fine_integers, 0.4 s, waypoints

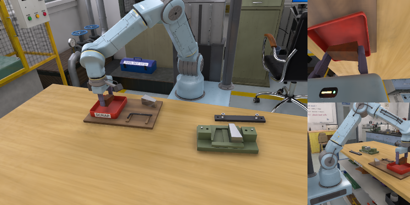R 500 -261 71, 1 0 -100, 100 9 1, 69. Camera 1150 225 549, -78 -32 -53, -34 94 -7
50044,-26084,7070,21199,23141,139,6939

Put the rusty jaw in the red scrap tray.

49780,-25969,4113,21223,23164,79,5992
